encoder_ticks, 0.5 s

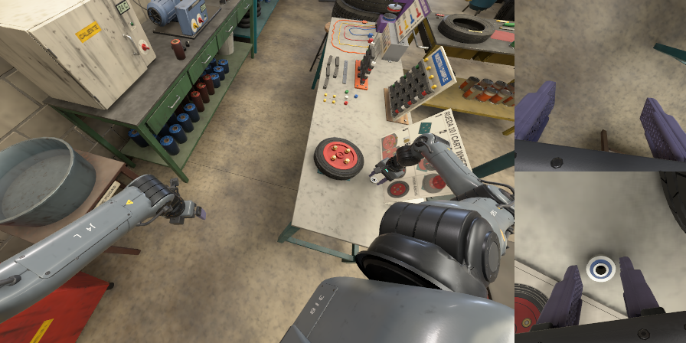R joints -54 48 52 65 -72 -17 138, 32 -742 31, 0 0 -100, 95 -32 0, 43. L joints 103 2 -130 85 -49 17 -50, 501 16 160, 0 -4 -100, -71 -71 3, 94. Torso joints 504. Base. Camera 205 -47 819, 33 -34 -88, -72 -69 0
1439,2600,2636,2791,1233,1851,3615,43,3224,2072,564,3016,1493,2237,1474,94,504,0,0,2048

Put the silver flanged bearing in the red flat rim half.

1454,2600,2615,2773,1248,1851,3603,43,3224,2072,564,3016,1493,2238,1474,94,504,0,0,2048
